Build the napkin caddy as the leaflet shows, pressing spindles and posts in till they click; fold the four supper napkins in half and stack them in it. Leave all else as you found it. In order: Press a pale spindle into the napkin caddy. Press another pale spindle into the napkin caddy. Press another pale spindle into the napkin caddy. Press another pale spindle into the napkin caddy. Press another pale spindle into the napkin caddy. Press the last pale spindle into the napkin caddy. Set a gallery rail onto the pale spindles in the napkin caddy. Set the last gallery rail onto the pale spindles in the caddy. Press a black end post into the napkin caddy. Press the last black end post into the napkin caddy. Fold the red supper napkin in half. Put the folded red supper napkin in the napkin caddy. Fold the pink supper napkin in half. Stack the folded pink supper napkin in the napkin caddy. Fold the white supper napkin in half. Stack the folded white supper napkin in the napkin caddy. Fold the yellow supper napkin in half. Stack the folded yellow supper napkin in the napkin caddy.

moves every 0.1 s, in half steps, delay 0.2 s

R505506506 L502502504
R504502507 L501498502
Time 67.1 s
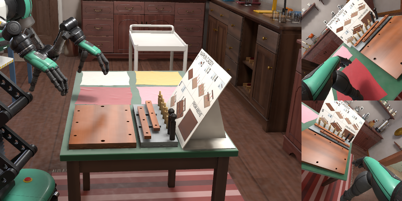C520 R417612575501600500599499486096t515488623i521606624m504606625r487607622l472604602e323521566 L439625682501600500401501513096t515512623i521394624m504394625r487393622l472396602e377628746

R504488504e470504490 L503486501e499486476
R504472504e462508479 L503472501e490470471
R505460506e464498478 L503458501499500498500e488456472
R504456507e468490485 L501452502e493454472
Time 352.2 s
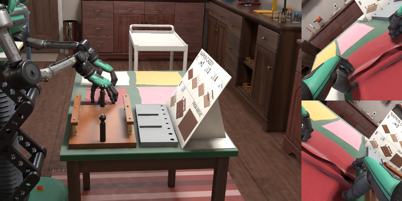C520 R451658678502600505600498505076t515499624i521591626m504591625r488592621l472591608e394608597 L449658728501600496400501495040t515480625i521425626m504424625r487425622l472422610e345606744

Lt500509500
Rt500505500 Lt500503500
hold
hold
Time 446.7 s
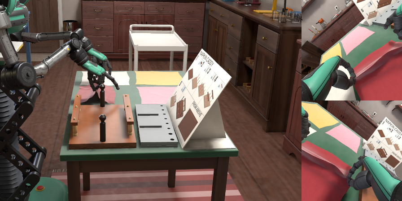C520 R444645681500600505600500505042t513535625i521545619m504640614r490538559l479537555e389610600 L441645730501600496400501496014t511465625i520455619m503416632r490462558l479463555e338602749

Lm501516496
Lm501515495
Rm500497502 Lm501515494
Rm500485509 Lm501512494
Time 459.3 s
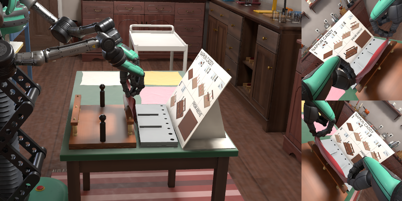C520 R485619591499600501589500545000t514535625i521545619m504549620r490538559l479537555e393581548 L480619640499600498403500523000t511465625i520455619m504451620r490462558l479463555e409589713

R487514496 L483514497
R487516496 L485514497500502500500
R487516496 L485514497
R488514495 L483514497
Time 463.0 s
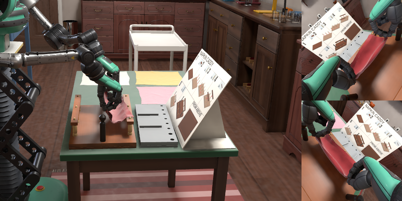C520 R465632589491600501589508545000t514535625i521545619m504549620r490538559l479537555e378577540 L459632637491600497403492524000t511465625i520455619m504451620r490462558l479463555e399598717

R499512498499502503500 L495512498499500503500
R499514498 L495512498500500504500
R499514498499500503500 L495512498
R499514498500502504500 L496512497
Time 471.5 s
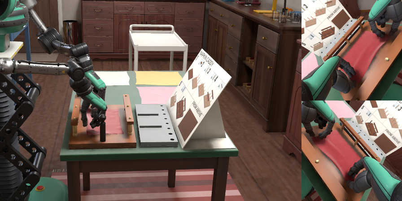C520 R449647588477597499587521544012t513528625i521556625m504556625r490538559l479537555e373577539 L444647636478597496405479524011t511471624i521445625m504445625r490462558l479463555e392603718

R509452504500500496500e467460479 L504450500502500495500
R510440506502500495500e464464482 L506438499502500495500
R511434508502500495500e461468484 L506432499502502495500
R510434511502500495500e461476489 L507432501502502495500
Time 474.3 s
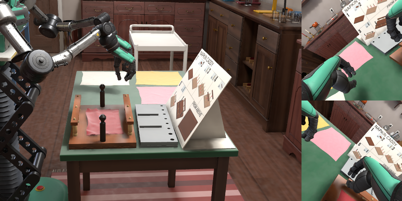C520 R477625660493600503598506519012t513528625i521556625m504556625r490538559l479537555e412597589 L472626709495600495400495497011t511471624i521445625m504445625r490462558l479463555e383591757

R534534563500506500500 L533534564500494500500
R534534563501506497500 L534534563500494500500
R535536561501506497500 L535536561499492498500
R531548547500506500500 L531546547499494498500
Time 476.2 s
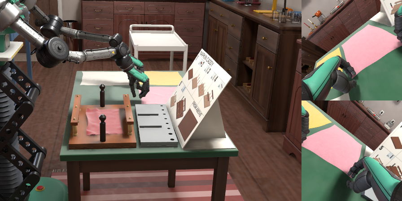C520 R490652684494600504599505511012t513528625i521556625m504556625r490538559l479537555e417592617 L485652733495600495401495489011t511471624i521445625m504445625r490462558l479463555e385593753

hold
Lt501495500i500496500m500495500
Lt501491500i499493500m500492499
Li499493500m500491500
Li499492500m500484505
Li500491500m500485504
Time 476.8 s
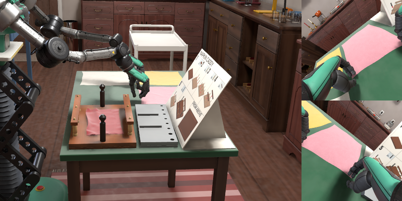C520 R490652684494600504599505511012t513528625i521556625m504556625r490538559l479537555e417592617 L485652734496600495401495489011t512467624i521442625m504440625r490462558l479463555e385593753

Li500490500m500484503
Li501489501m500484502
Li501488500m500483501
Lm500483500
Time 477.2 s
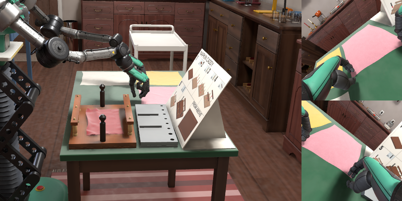C520 R490652684494600504599505511012t513528625i521556625m504556625r490538559l479537555e417592617 L485652734496600495401495489021t512463624i520430625m504422629r490462558l479463555e385593753

Lm500483499
Lm500483497
Lm500483496
Rt501508500i500508501m500508500 Lm500484495
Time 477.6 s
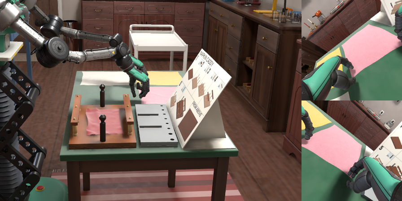C520 R490652684494600504599505511012t513528625i521556625m504556625r490538559l479537555e417592617 L485652734496600495401495489038t512462624i521419625m504400630r490462558l479463555e385593753

Rt501509500i500507500m500508499 Lm500485494
Ri500507500m500509500 Lm500487493
Ri500508500m500516505 Lm500490494
Ri500510500m501516504
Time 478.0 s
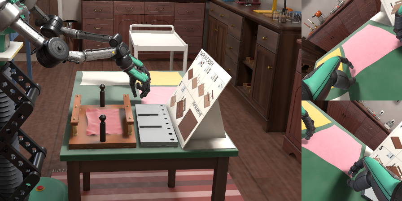C520 R490652684494600504599505511012t513535625i521562625m504562625r490538559l479537555e417592617 L485652734496600495401495489050t512462624i521419625m504376623r490462558l479463555e385593753

Ri500510500m501516503
Ri500511500m500517501
Ri500510500m500517501
Rm500517499
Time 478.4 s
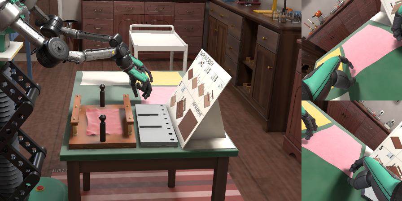C520 R490652684494600504599505511025t514537625i521573625m505582629r490538559l479537555e417592617 L485652734496600495401495489054t512462624i521419625m504369618r490462558l479463555e385593753

Rm500517498
Rm500517497
Rm500517496
Rm500516495
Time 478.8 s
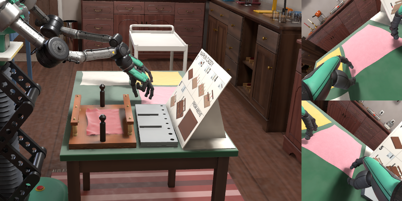C520 R490652684494600504599505511039t514537625i521581625m505602629r490538559l479537555e417592617 L485652734496600495401495489054t512462624i521419625m504369618r490462558l479463555e385593753

R508508503m500515494
R509512504m500512493 L505512502
R507518505m500508495 L505518502
R507520505 L505520502
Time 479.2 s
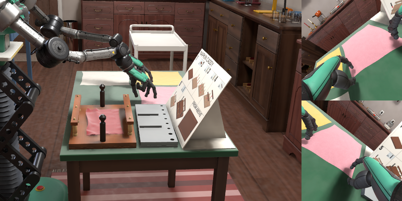C520 R491652684494600504599505511051t514537625i521582625m504626622r490538559l479537555e417592617 L485652734496600495401495489054t512462624i521419625m504369618r490462558l479463555e385593753

R508520503 L508520503
R508520503 L507520501
R508520503 L505518502
L505514502
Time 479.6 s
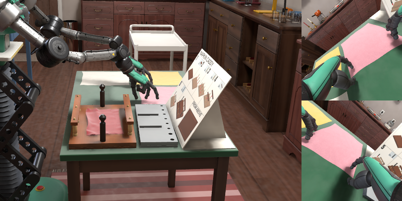C520 R491655684494600504599505511054t514537625i521582625m504631619r490538559l479537555e417592618 L485655734495600495401495489054t512462624i521419625m504369618r490462558l479463555e386593752

R509510504
hold
hold
hold
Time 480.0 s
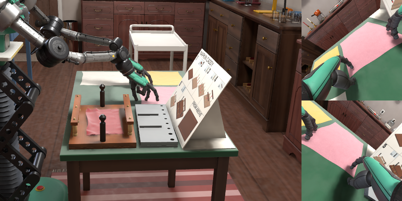C520 R491657684494600504599505511054t514537625i521582625m504631619r490538559l479537555e417592619 L485657733495600495401495489054t512462624i521419625m504369618r490462558l479463555e386594751

L506508504
R506510504
L505510502
R509512504 L505510502
L505510502
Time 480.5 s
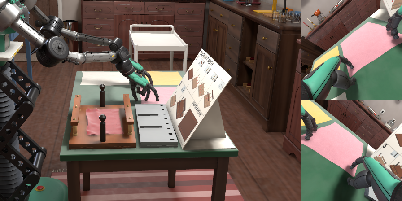C520 R490657684494600504599505511054t514537625i521582625m504631619r490538559l479537555e416592619 L485657734496600495401495489054t512462624i521419625m504369618r490462558l479463555e386594751

R509510504 L505510502
R508510503 L505510502
R506512504 L506510504
R504512504 L504510503
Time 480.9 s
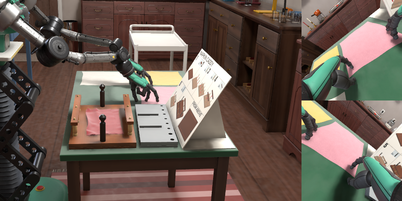C520 R491658684494600504599505511054t514537625i521582625m504631619r490538559l479537555e416592619 L485658733496600495401495489054t512462624i521418625m504369618r490462558l479463555e386594751

R502512504 L499510503
R496512502 L494510501
R491512500 L491510500
R487512500 L487510500
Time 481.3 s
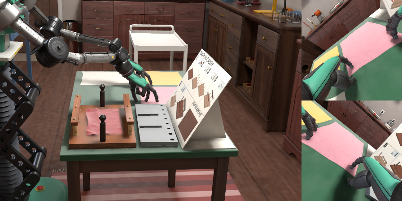C520 R490658684495600504599505511055t514537625i521584625m504631619r490538559l479537555e416592619 L484658733496600495401496489055t512462624i521417625m504369618r490462558l479463555e385594751

R482512500 L482510500
R477512498 L477510498
R474512497 L475510499
R474512497 L472510498
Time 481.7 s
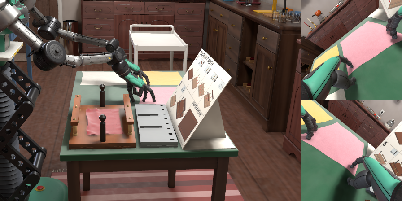C520 R485658684495600504599504511056t514537625i521586625m504631619r490538559l479537555e413596615 L480658733496600495401496489055t512462624i521415625m504369618r490462558l479463555e381595754

R472512498 L472510498
R472512498 L472510498
R472512498 L473510500
R472512498 L473510500
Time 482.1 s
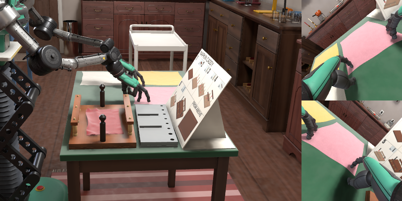C520 R480658683495600504599504511057t514537625i521587625m504631619r490538559l479537555e411599612 L474658732497600495401496489056t512462624i521415625m504369618r490462558l479463555e377595756

R471512497 L474510497
R471512497 L472510498
R471512497 L471510497
R470512497 L472510498
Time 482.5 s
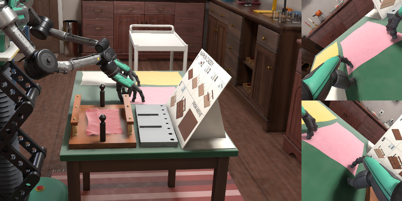C520 R473658682496600504599504511057t514537625i521587625m504631619r490538559l479537555e407602608 L467658732497600495401496489056t512462624i521414625m504369618r490462558l479463555e370595759

R470512497 L472510498
R470512499 L472510498
R472512498 L472510498
R471512497 L472510498
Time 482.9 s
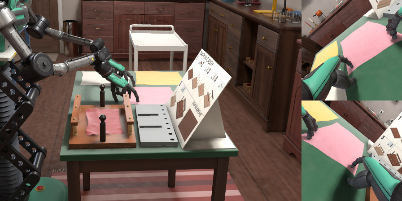C520 R468658682496600504599504511057t514537625i521587625m504631619r490538559l479537555e404604605 L462658731497600495401496489056t512462624i521414625m504369618r490462558l479463555e366594761

R470512497 L472510498
R470512497 L470510497
R470512497 L470510497
R469512496 L472510498
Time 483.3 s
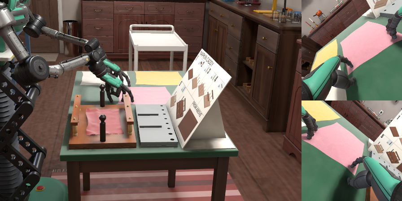C520 R462658681496600504599504511057t514537625i521588625m504631619r490538559l479537555e401606603 L456658730497600495401496489056t512462624i521414625m504369618r490462558l479463555e361593763

R469512496 L472510498
R470512497 L471510497
R470510497 L471510497
R470512497 L472510498
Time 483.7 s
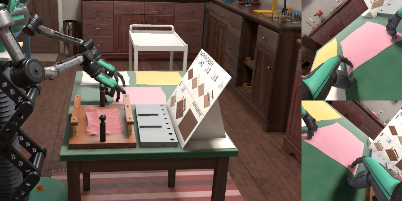C520 R455658680496600504599504511057t514537625i521588625m504631619r490538559l479537555e397607600 L450658730497600495401496489056t512462624i521414625m504369618r490462558l479463555e356592765

R470512497 L470510499
R469510496 L470510499
R469510496 L471510497
R472512498 L474510497
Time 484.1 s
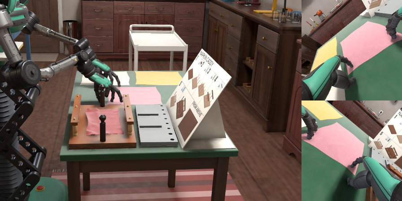C520 R449658680496600504599504511057t514537625i521588625m504631619r490538559l479537555e394609598 L444658729497600495401496488056t512462624i522413625m504369618r490462558l479463555e352590767

R477510498 L477510498
R479510497 L481510498
R481510498 L486510498
R487510500 L488510499
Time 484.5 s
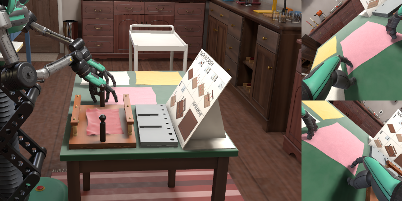C520 R444658679495600504599504511057t514537625i521587625m504631619r490538559l479537555e391610596 L438658728497600495401496488056t512462624i521413625m504369618r490462558l479463555e348588768

R491510500 L491510500
hold
R496510500
hold
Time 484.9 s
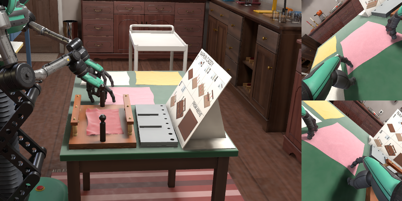C520 R442658679495600504599504511057t514537625i521587625m504631619r490538559l479537555e389610596 L436658728497600495401496489056t512462624i521413625m504369618r490462558l479463555e346587769

hold
R503504501 L503502501
R505494502 L505492502
R512482501499498503500 L513482503501500502500
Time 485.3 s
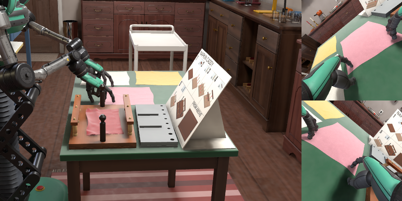C520 R441658679495600504599504511057t514537625i521587625m504631619r490538559l479537555e389610596 L436658728497600495401496489056t512462624i521414625m504369618r490462558l479463555e346587769

R521478501 L521478503
R533486503 L535486502
R543496505 L547496503
R549502504499500498500 L552502505500500500500
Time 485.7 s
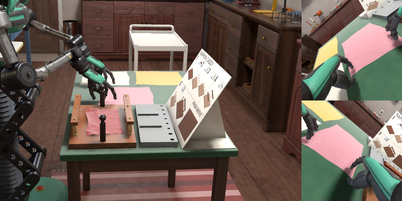C520 R445653679494600504599506512054t514537625i521582625m504631619r490538559l479537555e392609597 L439653728496600495401495489054t512462624i521418625m504369618r490462558l479463555e349587769

R551504503 L552504505
R551504503 L551506503
R550504502500502500500 L552506505502500499500
R551504503e513492498 L550504506
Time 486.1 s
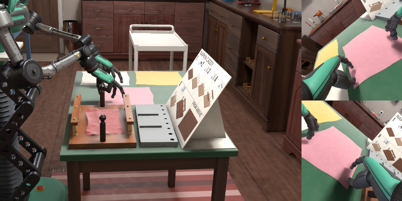C520 R455653680494600504599505512054t514537625i521582625m504631619r490538559l479537555e397608600 L450653729496600495401495489054t512462624i521418625m504369618r490462558l479463555e356591766

R551504503 L552504505499500498500
R551504503501500497500 L554504504
R549506504 L549508504
R540514504 L540514504502500499500
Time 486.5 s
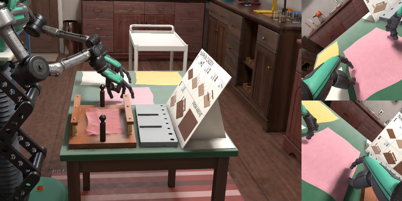C520 R464653680495600504599505511054t514537625i521582625m504631619r490538559l479537555e401605602 L459653729496600495401496490054t512462624i521418625m504369618r490462558l479463555e362593763

R533520503 L533520503
R523522502 L522522504
R515520503 L515522503
R508516503
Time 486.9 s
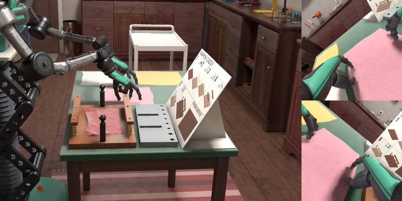C520 R472656680495600504599504511054t514537625i521582625m504631619r490538559l479537555e405603606 L467655730496600496401496490054t512462624i521418625m504369618r490462558l479463555e370595758

L505508502
hold
hold
hold
R505508502 L503508501499500498500
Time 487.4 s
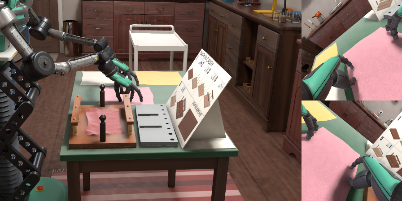C520 R473657680496600504599504511054t514537625i521582625m504631619r490538559l479537555e405603607 L468657730497600496401496490054t512462624i521418625m504369618r490462558l479463555e370596758

R505512502499502498500 L503512501
R504512503 L504512503501500497500
R503512501 L505512502501500497500
R504512500 L505512502
R504512500
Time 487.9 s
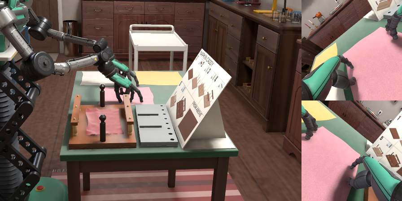C520 R473658680497600504599503510054t514537625i521582625m504631619r490538559l479537555e405603607 L467658730498600496401498490054t512462624i521418625m504369618r490462558l479463555e369596758

L503512501500500500500
hold
Lt501499500
Lt503496498
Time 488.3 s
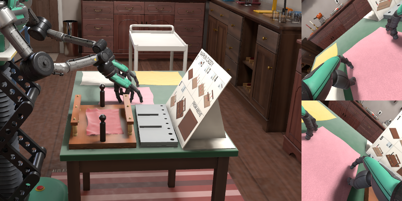C520 R473658680497600504599502510054t514537624i521582625m504631619r490538559l479537555e404603607 L467658730499600496400499490054t512462624i521418625m504369618r490462558l479463555e369596757

Lt504496498
R505510502 L505510502t504496498
Lt499501501
Lt497503502
Lt497504502
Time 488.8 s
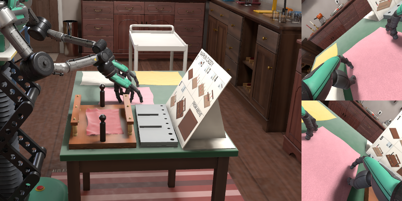C520 R473658681497600504599503510054t513537625i521582625m504631619r490538559l479537555e404603607 L468658730500600496400499490049t516458622i521419625m504369618r490462558l479463555e369596757

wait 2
L504512503t500501499
R504510500500498504500 L504512503500500504500t501500498
Lt502501499
R505512502499500503500 Lt500500501
L504510503
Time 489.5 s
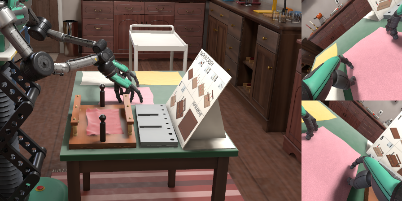C520 R473658680496600504599504511054t514537624i521582625m504631619r490538559l479537555e405603607 L468658730499600496400498490052t514461622i521419625m504369618r490462558l479463555e369596757

R505504502500500500500 L504504500500500500500t498501501
Lt498501501
L507506501
R503506501
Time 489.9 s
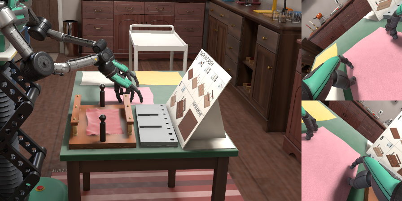C520 R473658680496600504599503510054t514537624i521582625m504631619r490538559l479537555e405603607 L468658730499600496400499490053t513462623i521418625m504369618r490462558l479463555e369596757

L504506503t501499499
Lt502498498i500509500
Lt501499499i501507501
Lt499501500i500507501
